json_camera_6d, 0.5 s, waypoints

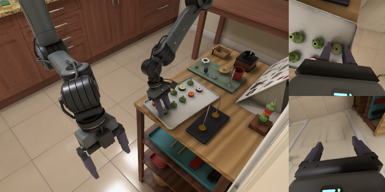R -91 171 576, 23 84 49, 72 -49 49, 94. L 91 62 982, 30 85 43, -71 50 -50, 37. Base. Camera 760, 0 -71 -71
{"right": {"position": [-0.091, 0.171, 0.576], "rotation": [-0.652, -0.244, 0.717, 0.722, -0.487, 0.491], "gripper": 0.094}, "left": {"position": [0.091, 0.062, 0.982], "rotation": [0.639, 0.155, -0.753, -0.707, 0.502, -0.497], "gripper": 0.037}, "base": [0.000, 0.000, 0.000]}

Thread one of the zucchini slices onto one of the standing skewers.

{"right": {"position": [-0.091, 0.171, 0.576], "rotation": [-0.652, -0.244, 0.717, 0.722, -0.487, 0.491], "gripper": 0.094}, "left": {"position": [0.096, 0.039, 0.953], "rotation": [0.639, 0.155, -0.753, -0.708, 0.501, -0.498], "gripper": 0.031}, "base": [0.000, 0.000, 0.000]}
